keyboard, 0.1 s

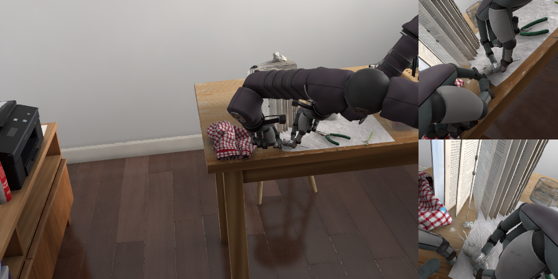R 199 756 1540, -37 92 8, 0 -8 100, 5, tips 15 26 139, 15 58 140, 7 36 67, -9 35 59, -22 34 53. L 120 763 1456, 13 99 1, -27 5 -96, 0, tips 34 -89 106, 30 -117 140, 6 -31 67, -9 -29 61, -21 -30 57. Camera 1524, -4 43 90, 100 8 0

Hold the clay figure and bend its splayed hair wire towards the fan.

R> x5 middle 0 2 -1 ring 0 1 0 L> a3 r1 w1
